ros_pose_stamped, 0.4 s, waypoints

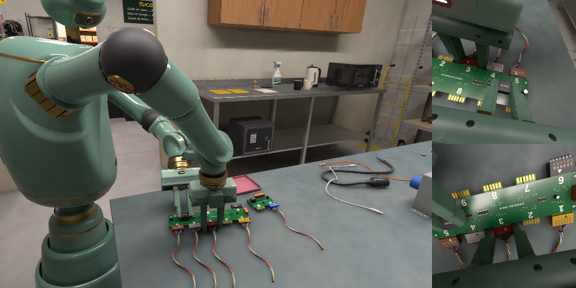R 398 -366 16, 1 0 -100, 100 -8 1, 29. L 336 -316 27, -4 -73 -68, -100 6 -1, 20. Camera 226 -917 447, 28 90 -34, 96 -29 3
right_pose: {position: {x: 0.3980, y: -0.3657, z: 0.0161}, orientation: {x: 0.734, y: 0.679, z: 0.004, w: 0.002}}
right_gripper: {position: 0.0295}
left_pose: {position: {x: 0.3359, y: -0.3155, z: 0.0266}, orientation: {x: 0.627, y: -0.669, z: 0.275, w: 0.290}}
left_gripper: {position: 0.0195}

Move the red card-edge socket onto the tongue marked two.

right_pose: {position: {x: 0.3977, y: -0.3875, z: 0.0146}, orientation: {x: 0.735, y: 0.678, z: 0.001, w: 0.004}}
right_gripper: {position: 0.0005}
left_pose: {position: {x: 0.3378, y: -0.3147, z: 0.0096}, orientation: {x: 0.638, y: -0.668, z: 0.264, w: 0.278}}
left_gripper: {position: 0.0000}
